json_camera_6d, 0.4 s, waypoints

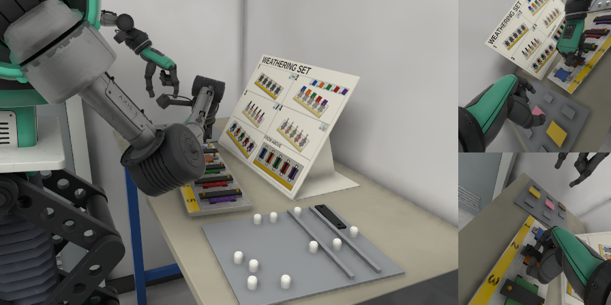R -93 5 1063, -1 94 35, -29 -33 90, 9, tips 18 30 106, 18 63 108, 7 45 63, -10 43 56, -22 42 51. L -195 -176 1192, 0 94 35, -99 -4 10, 35, tips 15 -12 124, 15 -81 126, 7 -43 74, -10 -40 66, -21 -39 60. Base. Camera 413, 0 -94 -35
{"right": {"position": [-0.093, 0.005, 1.063], "rotation": [-0.956, 0.096, -0.277, -0.293, -0.333, 0.896], "gripper": 0.009, "thumb": [0.018, 0.030, 0.106], "index": [0.018, 0.063, 0.108], "middle": [0.007, 0.045, 0.063], "ring": [-0.010, 0.043, 0.056], "little": [-0.022, 0.042, 0.051]}, "left": {"position": [-0.195, -0.176, 1.192], "rotation": [-0.105, 0.352, -0.930, -0.994, -0.040, 0.097], "gripper": 0.035, "thumb": [0.015, -0.012, 0.124], "index": [0.015, -0.081, 0.126], "middle": [0.007, -0.043, 0.074], "ring": [-0.010, -0.040, 0.066], "little": [-0.021, -0.039, 0.060]}, "base": [0.000, 0.000, 0.000]}

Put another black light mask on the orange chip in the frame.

{"right": {"position": [-0.093, 0.014, 1.067], "rotation": [-0.956, 0.097, -0.276, -0.293, -0.334, 0.896], "gripper": 0.000, "thumb": [0.018, 0.033, 0.104], "index": [0.019, 0.057, 0.105], "middle": [0.007, 0.045, 0.063], "ring": [-0.011, 0.043, 0.057], "little": [-0.022, 0.042, 0.052]}, "left": {"position": [-0.196, -0.176, 1.192], "rotation": [-0.105, 0.352, -0.930, -0.994, -0.040, 0.097], "gripper": 0.035, "thumb": [0.015, -0.012, 0.124], "index": [0.015, -0.081, 0.126], "middle": [0.007, -0.043, 0.074], "ring": [-0.010, -0.040, 0.065], "little": [-0.021, -0.039, 0.060]}, "base": [0.000, 0.000, 0.000]}
